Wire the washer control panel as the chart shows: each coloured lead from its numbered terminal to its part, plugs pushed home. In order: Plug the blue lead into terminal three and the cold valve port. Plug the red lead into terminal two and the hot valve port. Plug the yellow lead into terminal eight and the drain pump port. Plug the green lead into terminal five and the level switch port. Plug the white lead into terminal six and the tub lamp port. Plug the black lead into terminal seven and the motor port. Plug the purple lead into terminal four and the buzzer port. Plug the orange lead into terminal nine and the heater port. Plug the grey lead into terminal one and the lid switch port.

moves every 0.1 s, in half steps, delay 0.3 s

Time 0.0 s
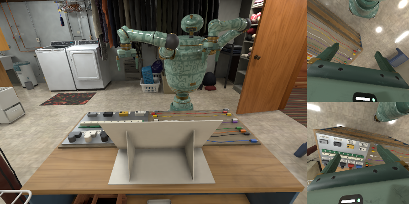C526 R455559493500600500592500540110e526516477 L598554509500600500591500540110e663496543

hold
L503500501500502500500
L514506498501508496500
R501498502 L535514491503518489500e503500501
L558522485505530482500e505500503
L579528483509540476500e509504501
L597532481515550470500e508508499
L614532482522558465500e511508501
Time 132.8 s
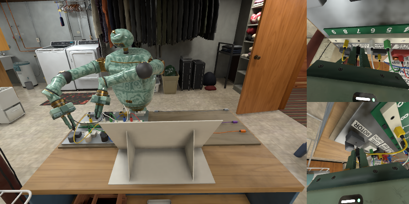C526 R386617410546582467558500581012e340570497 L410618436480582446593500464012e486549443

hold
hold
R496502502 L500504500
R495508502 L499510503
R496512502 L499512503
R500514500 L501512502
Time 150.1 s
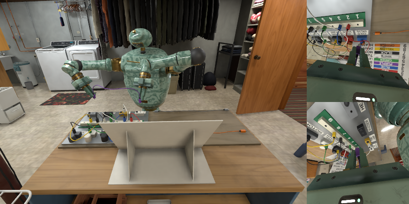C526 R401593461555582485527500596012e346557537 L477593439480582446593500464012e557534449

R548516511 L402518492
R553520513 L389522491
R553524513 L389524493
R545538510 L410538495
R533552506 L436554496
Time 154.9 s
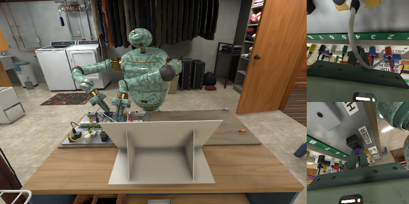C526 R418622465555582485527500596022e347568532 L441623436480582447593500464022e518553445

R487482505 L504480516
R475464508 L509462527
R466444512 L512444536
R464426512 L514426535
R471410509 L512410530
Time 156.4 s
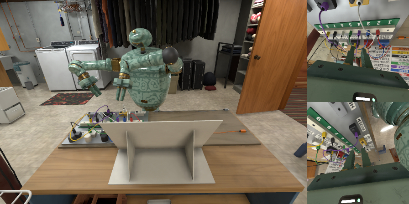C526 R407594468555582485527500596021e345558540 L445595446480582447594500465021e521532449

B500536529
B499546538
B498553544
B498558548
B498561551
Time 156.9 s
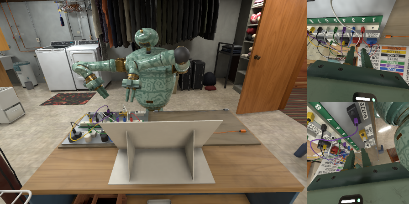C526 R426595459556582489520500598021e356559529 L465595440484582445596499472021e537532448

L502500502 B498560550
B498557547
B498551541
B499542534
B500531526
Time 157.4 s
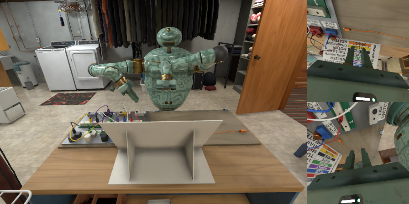C526 R483595442557582501500500600021e403559495 L525595431495582443600500491021e597532455

B500519516
hold
hold
hold
hold
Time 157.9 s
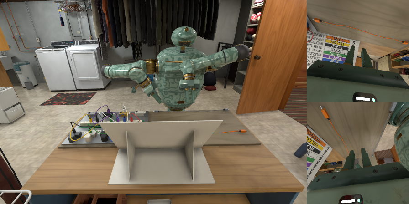C526 R507595439557582505491500600021e423558484 L550595432500582443600500500021e620532461

hold
hold
hold
hold
hold
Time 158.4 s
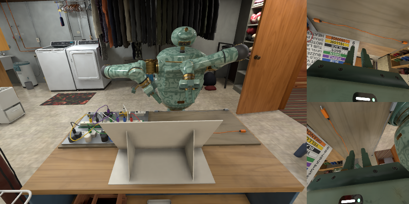C526 R506595439557582505491500600021e423559484 L549595432500582443600500500021e620532461

R498502498500500508500 L512502498506506494500
R496506492498500516500 L528506495514514488500
R496514484499502532500 L552512489523524477500
R491518480497502544500 L574518484533534465500
R489520476495502552500 L584522482539540461500
R487522474497502554503 L586522482541542459503
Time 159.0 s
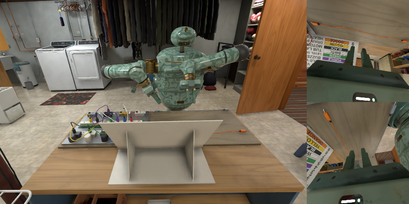C526 R505595438552585505491500600021e424558483 L552596431501585447600495494021e622533461

R487522474497502554500 L588522482541542457500
R487522474495502554500 L586520480539540457500
R487522474495502556500 L586520480541542457500e496524492
R487520474495502556500 L588522480541542457500
R487520472495502556500 L590522480541542457500
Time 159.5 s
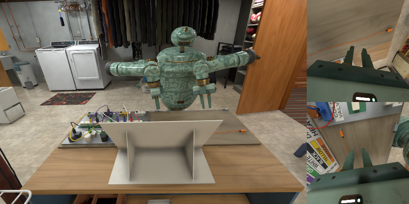C526 R502601431508600503494498600024e437550468 L574602426521595476583470453024e632539461

R485522474495502556500 L590522482541544455500
R485524474495502554500 L588522482541544457500
R487524476497502554500 L586522480539542457500
R489526476497500552500 L586524480537540457500e490528492
R489530478495500548500 L580530482535538461500e496532494
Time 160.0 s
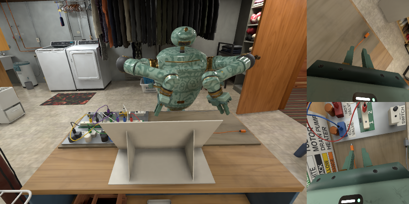C526 R499608423457590500496498600024e460541455 L599608420553585498542472414024e630545459

R492548484497500538500 L560548486527530469500
R496564490499500524500 L540562489515522480500
R498558496498500512500 L518554494508512488500
R500540500 L504538498
R500520502 L498518502
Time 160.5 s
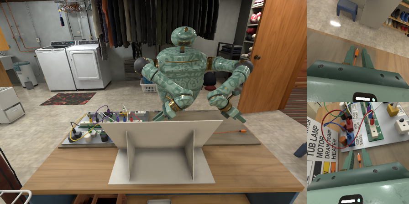C526 R495619417420560499498499600024e488549447 L621620415580560500501499400024e629558457

R500508502 L498506502
L500500500
hold
hold
R500502500 L500502500498500500500
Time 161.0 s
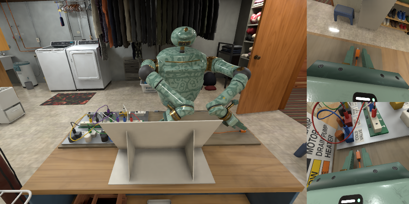C526 R495626416418557498498500600024e489553446 L622627414582557499498501400024e628563457

R500506498502500500500 L500506498
R500514498 L500514498
R500522500502500500500 L500522498
R500522500 L500522500
R500518502 L500518500
R500508502
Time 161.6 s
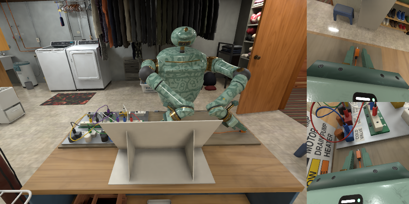C526 R495629416418557499498499600024e490556446 L623630414582557498498500400024e628566457

hold
R500500500
R500500500500500500497 L500502502500500502497
hold
hold
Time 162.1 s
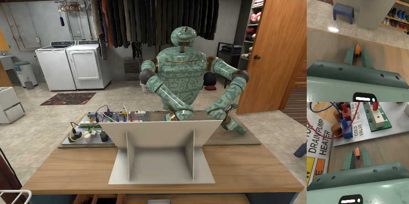C526 R495632416418557499498499600024e490558446 L623633414582557498498500400024e627568457

R500500502500500500479 L500502500500500500479
hold
hold
hold
hold
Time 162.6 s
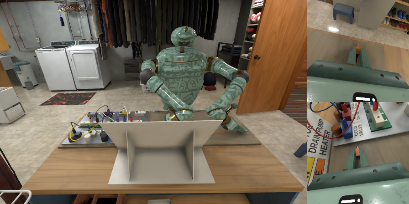C526 R495632416418557499498499600012e490558446 L622633414582557498498500400012e627568457

hold
R500486502 L498488502
R502470502500500498500 L496472502498500502500
R504452504498502490500 L488450508492494510500
R508444510497504478500 L478440515487486520500
R508446514497506462500 L467444521479476535500e536446511
R510452518495506448500e398468521 L457452527471468545500e550454519
R513456520495508442500 L453456531467464551500
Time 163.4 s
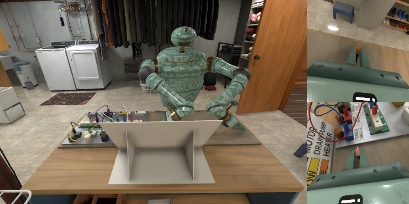C526 R496626416420560499498499600012e488553446 L621627414580560498499497400012e629562457

R513456520494510438500 L451454533465464555500
R513456520494510436500 L451454533465464557500
R513456520494508436500 L449456531465462559500
R513458522494508438500 L449456531465462559500
R513458522494508438500 L449456533465464557500
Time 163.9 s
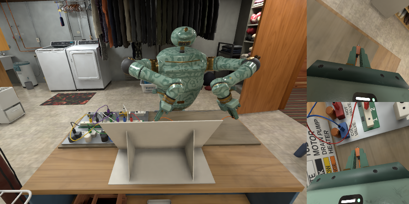C526 R500612421462593499507504600012e456545456 L609612422545589493536475410012e647548465

R513458520494508438500 L451456533467464557500
R513460520494508438500 L451458531467464557500e555522543
R513462520494508440500 L453460529467466553500
R512462518495508442500 L457462527469468551500
R508470514495506456500 L467470523475476539500
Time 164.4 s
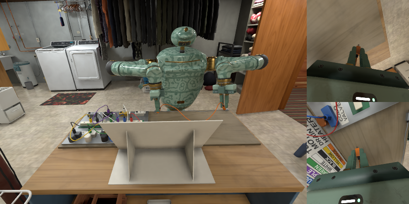C526 R503601426514599493516504599012e436550469 L596602430504596473573479435012e661548474

R504482508497502472500 L478482515485486524500
R502492502500500486500 L490492506494494512500
R502498500
hold
hold
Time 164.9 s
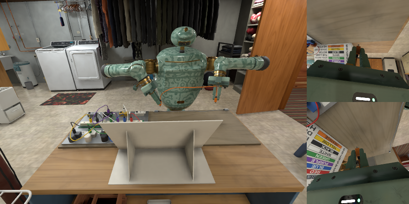C526 R506593430555583487523500597012e423558485 L586593436477582447592500460012e669552481

hold
hold
R500500502
hold
R500500502
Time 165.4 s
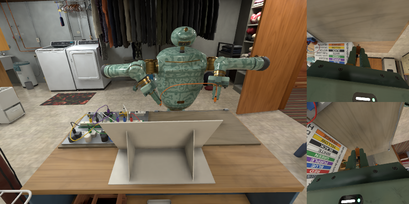C526 R506593430556582487523500597012e423558485 L586593436477582447592500460012e669552481

hold
hold
hold
hold
hold
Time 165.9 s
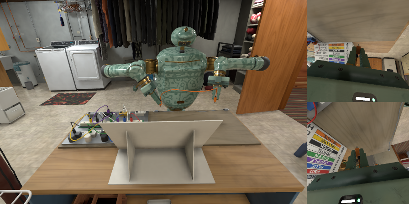C526 R506593430555582487523500597012e423558485 L586593436477582447592500460012e669552481

hold
hold
B500499499
B500494497
R500500500 B501486493
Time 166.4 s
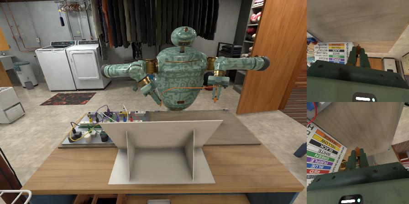C526 R506593430555582487523500597012e423558485 L586593436477582447592500460012e669552481

B501478489
B501471485
B501464481
B501458478
B501453475
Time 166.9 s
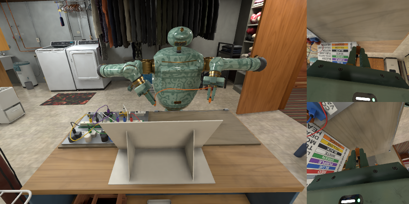C526 R493593430555582485526500596012e411558488 L573593434475582448590500457012e658552476

B500448473
B500444471
B501441469
B501440468
B501439468
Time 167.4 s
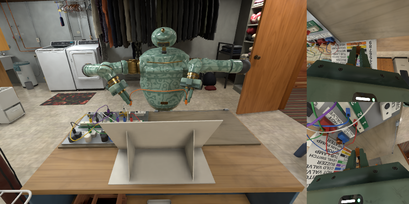C526 R454593435553582480536500593012e379558500 L534593431470582451585500448012e622552464

B501439468
B501441469
B501443470
B501446472
B501451475
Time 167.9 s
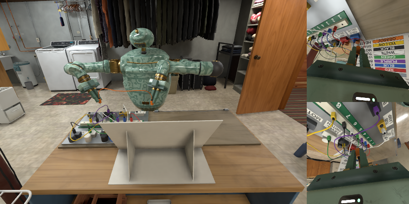C526 R407593445550582473547500588012e340558519 L485593431464582455578500438012e578552454

B501456477
B501462480
B501468484
B500476487
B500484491
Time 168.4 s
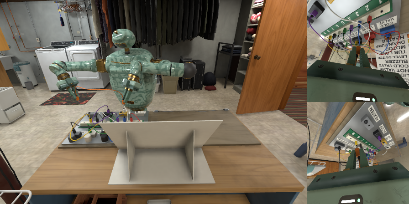C526 R374593456548582469554500584012e316558534 L451593436461582458573500431012e548552450

B501491496
hold
hold
hold
hold
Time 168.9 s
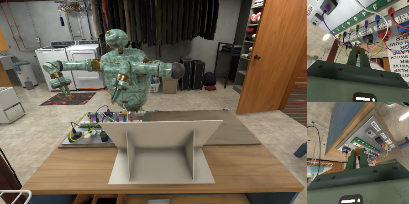C526 R360593462547582467557500582012e304558543 L437593438459582460570500429012e531552449

hold
hold
hold
hold
hold
R509502492 L485502511
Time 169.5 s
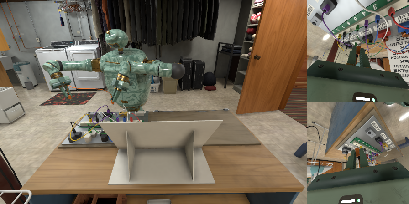C526 R361593462547582467557500582012e304558543 L437593438459582460570500429012e532552449

R523504482 L464504522
R540508466 L433508537
R553512451 L409512552
R563514445 L395514560
R566514441497502499500 L390514564
R566512441 L391516566
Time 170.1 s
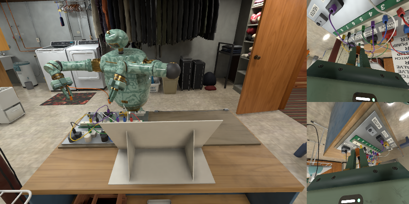C526 R366594457547582468557500582012e305558537 L429594443459582460570500429012e521551445

R563518445 L394520562
R551532457 L415532549
R537548469e522518465 L441548536
R521562482499502498500 L469564520
R507570495 L490570507
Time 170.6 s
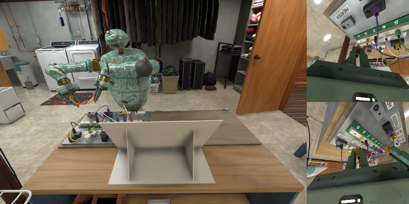C526 R383599441547582467557500582012e314559515 L399599460460582459571500429012e483546443

R501556502 L499556503
R501534502 L503534501
R501516502 L503516501
R501506502
L500500500
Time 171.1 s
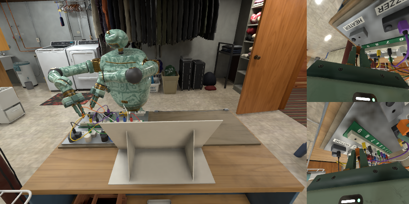C526 R388615437547582467558499581012e317567510 L391615465459582460570500429012e471556445

L500500500
hold
hold
hold
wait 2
R500498500
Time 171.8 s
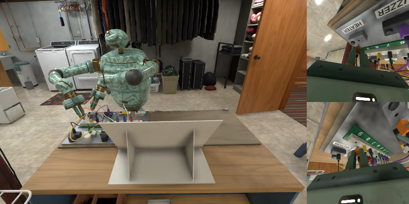C526 R388617437547582467558500581012e317568510 L391617465459582460570500429012e472558445

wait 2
R498504501 L502504504
R496510502 L500508504
R498514501 L500512504
R500514500 L501514502
R500514500 L501514502
R500512500 L500512500
R501512502 L501514502
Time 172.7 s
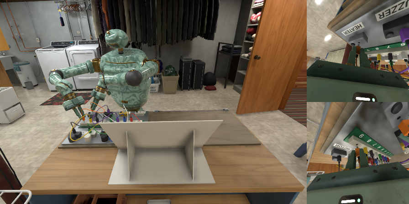C526 R387619437547582467558499581012e317569511 L391619465459582460570500429012e471559445

R500518500 L501516502
R500520500 L501518502
R500520500501500502500 L501520502
R500520500 L501520502
hold
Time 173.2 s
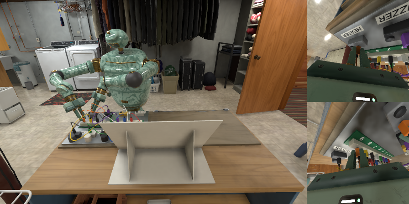C526 R387622437547581466558500581012e317571511 L391622465458581459570500429012e471562445

hold
R500504500 L501504502
R500498500 L501498502
R501496502 L501496502503500497500
hold
hold
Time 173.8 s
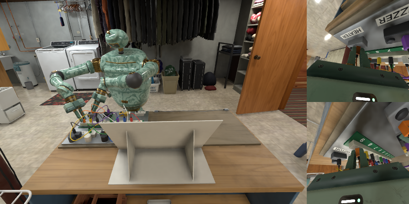C526 R387623437547581466558500581012e317572511 L391623465458581459570500429012e471563445

R501496502500500500510 L501496502500500500510
R501496502500500500509 L501498502500500500509
R501498502
L503500501
R498498501 L503498501
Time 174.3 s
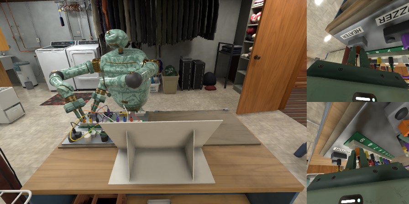C526 R387623437547582467558500581022e317571511 L391623465459582460570500429022e471562445

R492486506 L508486508
R486472513 L515472515
R476454519 L523454523
R469436524 L527436528
R471418523 L524418527e507436506
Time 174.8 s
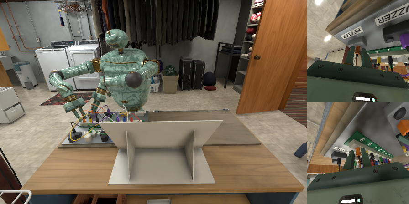C526 R387621437547582467558500581021e317571511 L392622466459582460570500429021e471561445

R479406518 L519408520e512430508
R487420510 L513420514e512438508
R494442507 L506442508500500500500
R497470503 L502470504
L501490502
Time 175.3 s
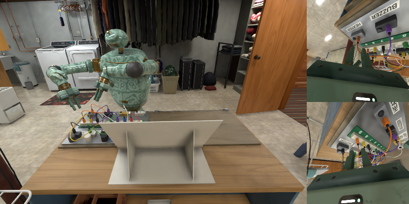C526 R380603442547582466558500581021e312561519 L398603472459582460570500429021e474546446

R500498500
L500498500
hold
B499504502
B497510506
B495517510
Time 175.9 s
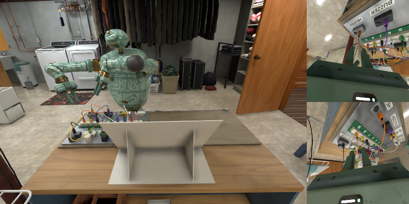C526 R379595443547582467558500581021e311558519 L399595473459582460570500429021e475540447

B494524514
B492530518
B490536521
B488542524
B486547528
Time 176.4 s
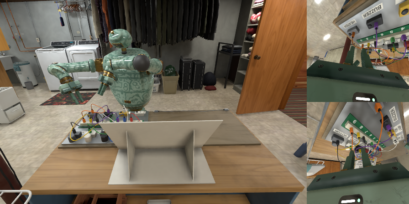C526 R392595440548582468555500583021e325558513 L411595471461582458573500431021e491540448

B485550530
R502498501 B485553531
B484556533
B483557534
B483558534
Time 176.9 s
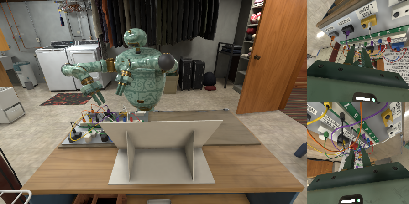C526 R426595436551582473547500588021e350558503 L442595468465582455579500438021e521540452

B483558534
B484556533
B485553531
B485551530
B486547528
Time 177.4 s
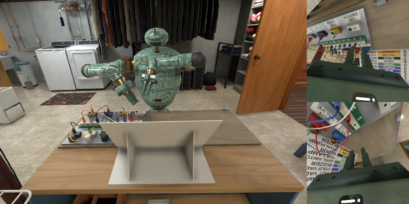C526 R481595435554582480534500594021e399558490 L492595469471582450587500450021e576540466

B488543525
B490538522
B491531518
B493524514
B495518511
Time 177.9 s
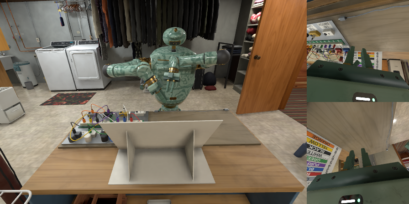C526 R521595440556582486524500597021e433558486 L529595475477582448591500460021e612540480

B497511507
hold
hold
hold
hold
